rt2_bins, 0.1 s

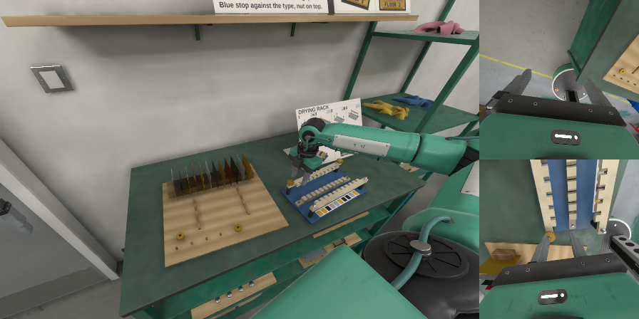R 447 -519 121, 0 0 -100, -100 -1 0, 42. L 553 287 264, 0 0 -100, 0 -100 0, 110. Base. Head -32 38. Camera 127 -46 625, 67 -41 -62, -53 -85 0

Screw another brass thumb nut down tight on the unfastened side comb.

0 128 143 128 128 128 142 157 128 128 128 128 128 128 0 128 128 128 128 128
